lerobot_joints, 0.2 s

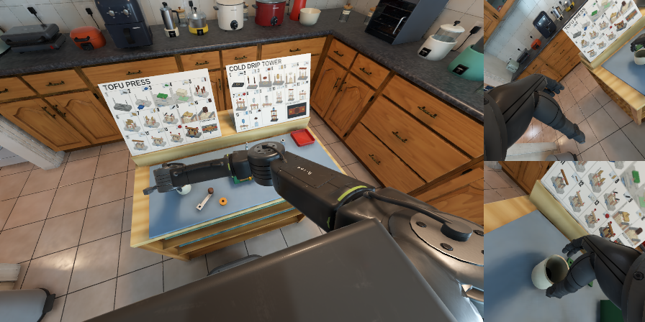R joints 61 -4 -95 71 24 -74 87, 510 131 867, 1 -1 -100, 100 3 1, 70, tips 13 -2 105, 20 80 105, 5 80 105, -9 34 54, -18 32 49. L joints 67 124 -59 121 106 -57 2, 326 489 1186, 0 0 -100, -100 0 0, 81, tips 13 10 103, 18 -89 104, 3 -89 105, -11 -90 102, -24 -88 86. Torso joints 804. Base. Head -17 54. Camera 122 -18 1464, 56 -17 -81, -29 -96 0
{"right_j1.pos": 60.8, "right_j2.pos": -4.2, "right_j3.pos": -95.0, "right_j4.pos": 71.3, "right_j5.pos": 24.4, "right_j6.pos": -74.2, "right_j7.pos": 86.7, "right_grip.pos": 86, "right_thumb_x.pos": 12.7, "right_thumb_y.pos": -2.0, "right_thumb_z.pos": 104.5, "right_index_x.pos": 19.9, "right_index_y.pos": 80.1, "right_index_z.pos": 105.4, "right_middle_x.pos": 5.2, "right_middle_y.pos": 80.3, "right_middle_z.pos": 105.1, "right_ring_x.pos": -8.5, "right_ring_y.pos": 34.2, "right_ring_z.pos": 53.7, "right_little_x.pos": -17.9, "right_little_y.pos": 32.4, "right_little_z.pos": 48.6, "left_j1.pos": 67.2, "left_j2.pos": 124.2, "left_j3.pos": -58.5, "left_j4.pos": 121.5, "left_j5.pos": 106.2, "left_j6.pos": -56.7, "left_j7.pos": 1.6, "left_grip.pos": 100, "left_thumb_x.pos": 12.6, "left_thumb_y.pos": 10.3, "left_thumb_z.pos": 103.3, "left_index_x.pos": 17.8, "left_index_y.pos": -89.0, "left_index_z.pos": 104.3, "left_middle_x.pos": 3.4, "left_middle_y.pos": -89.5, "left_middle_z.pos": 105.3, "left_ring_x.pos": -10.6, "left_ring_y.pos": -90.1, "left_ring_z.pos": 102.1, "left_little_x.pos": -23.7, "left_little_y.pos": -87.8, "left_little_z.pos": 85.8, "t1.pos": 804.2, "forward.pos": 0.0, "left.pos": 0.0, "turn_left.pos": 0.0, "pan.pos": -17.1, "tilt.pos": 54.4}

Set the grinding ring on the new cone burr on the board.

{"right_j1.pos": 69.0, "right_j2.pos": 1.9, "right_j3.pos": -98.4, "right_j4.pos": 87.9, "right_j5.pos": 25.5, "right_j6.pos": -78.8, "right_j7.pos": 81.1, "right_grip.pos": 86, "right_thumb_x.pos": 13.1, "right_thumb_y.pos": -2.0, "right_thumb_z.pos": 104.6, "right_index_x.pos": 19.9, "right_index_y.pos": 80.5, "right_index_z.pos": 105.4, "right_middle_x.pos": 5.2, "right_middle_y.pos": 80.8, "right_middle_z.pos": 105.1, "right_ring_x.pos": -8.5, "right_ring_y.pos": 34.2, "right_ring_z.pos": 54.5, "right_little_x.pos": -17.6, "right_little_y.pos": 32.4, "right_little_z.pos": 48.9, "left_j1.pos": 67.2, "left_j2.pos": 124.2, "left_j3.pos": -58.3, "left_j4.pos": 121.5, "left_j5.pos": 106.2, "left_j6.pos": -56.8, "left_j7.pos": 1.6, "left_grip.pos": 100, "left_thumb_x.pos": 12.6, "left_thumb_y.pos": 10.3, "left_thumb_z.pos": 103.3, "left_index_x.pos": 17.8, "left_index_y.pos": -89.0, "left_index_z.pos": 104.3, "left_middle_x.pos": 3.4, "left_middle_y.pos": -89.5, "left_middle_z.pos": 105.3, "left_ring_x.pos": -10.6, "left_ring_y.pos": -90.1, "left_ring_z.pos": 102.1, "left_little_x.pos": -23.7, "left_little_y.pos": -87.8, "left_little_z.pos": 85.8, "t1.pos": 803.4, "forward.pos": 0.1, "left.pos": 0.0, "turn_left.pos": 0.0, "pan.pos": -17.1, "tilt.pos": 54.4}
